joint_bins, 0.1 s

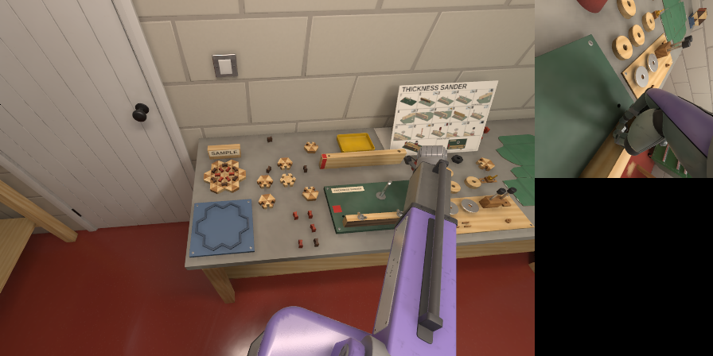R joints 10 82 167 -25 -89 49, 632 -172 47, -50 15 -85, 34 -87 -35, 0, tips 16 34 122, 16 63 122, 7 33 73, -8 29 66, -17 31 58. Torso joints 699. Base. Camera 27 195 831, 57 20 -80, 33 -94 0

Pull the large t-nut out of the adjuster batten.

125 127 123 120 132 134 0 128 128 128 128 128 128 128 128 128 128 128 128 128 128 128 128 128 128 128
